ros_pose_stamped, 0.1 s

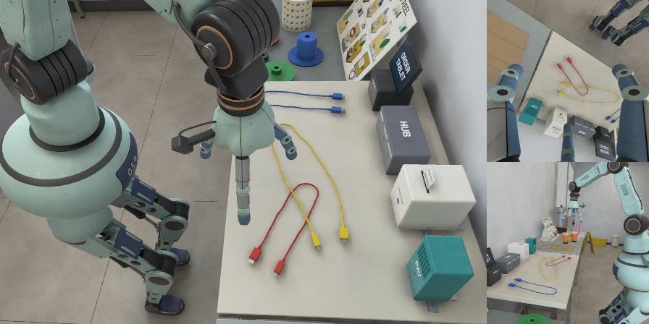R 394 -245 324, 0 0 -100, 0 100 0, 142, tips 0 -82 147, 71 41 147, -71 41 147. Base. Camera 434 -619 812, -8 63 -78, 100 5 -5
pose: {position: {x: 0.3938, y: -0.2455, z: 0.3244}, orientation: {x: 0.000, y: 1.000, z: 0.000, w: 0.000}}
gripper: {position: 0.1421}
thumb: {thumb_x: 0.0000, thumb_y: -0.0818, thumb_z: 0.1467}
index: {index_x: 0.0707, index_y: 0.0408, index_z: 0.1467}
middle: {middle_x: -0.0707, middle_y: 0.0407, middle_z: 0.1467}
base: {forward: 0.0000, left: 0.0000, turn_left: 0.000}

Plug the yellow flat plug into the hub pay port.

pose: {position: {x: 0.3964, y: -0.2440, z: 0.3224}, orientation: {x: 0.009, y: 1.000, z: 0.002, w: 0.010}}
gripper: {position: 0.1395}
thumb: {thumb_x: 0.0000, thumb_y: -0.0748, thumb_z: 0.1467}
index: {index_x: 0.0647, index_y: 0.0378, index_z: 0.1467}
middle: {middle_x: -0.0647, middle_y: 0.0377, middle_z: 0.1468}
base: {forward: 0.0001, left: 0.0000, turn_left: 0.000}
